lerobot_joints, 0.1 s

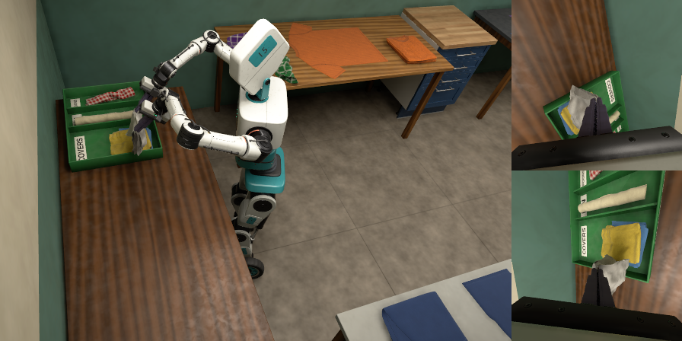R joints 110 32 -105 94 81 -58 -36, 619 -87 280, 55 22 -81, -80 -16 -58, 2. L joints 115 19 -109 96 76 -68 0, 594 46 282, 60 -2 -80, 79 16 59, 3. Torso joints 395. Base. Camera 199 1416 1606, -9 -66 -74, -99 -1 12
{"right_j1.pos": 109.9, "right_j2.pos": 32.2, "right_j3.pos": -104.6, "right_j4.pos": 94.3, "right_j5.pos": 81.3, "right_j6.pos": -57.8, "right_j7.pos": -35.5, "right_grip.pos": 2, "left_j1.pos": 115.1, "left_j2.pos": 19.2, "left_j3.pos": -108.6, "left_j4.pos": 96.0, "left_j5.pos": 75.9, "left_j6.pos": -67.8, "left_j7.pos": 0.4, "left_grip.pos": 2, "t1.pos": 395.5, "forward.pos": 0.0, "left.pos": 0.0, "turn_left.pos": 0.0}

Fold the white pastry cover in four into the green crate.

{"right_j1.pos": 109.9, "right_j2.pos": 31.8, "right_j3.pos": -104.6, "right_j4.pos": 94.0, "right_j5.pos": 81.3, "right_j6.pos": -58.0, "right_j7.pos": -35.3, "right_grip.pos": 0, "left_j1.pos": 115.1, "left_j2.pos": 19.6, "left_j3.pos": -108.6, "left_j4.pos": 96.2, "left_j5.pos": 75.7, "left_j6.pos": -67.6, "left_j7.pos": 0.4, "left_grip.pos": 0, "t1.pos": 395.5, "forward.pos": 0.0, "left.pos": 0.0, "turn_left.pos": -2.4}
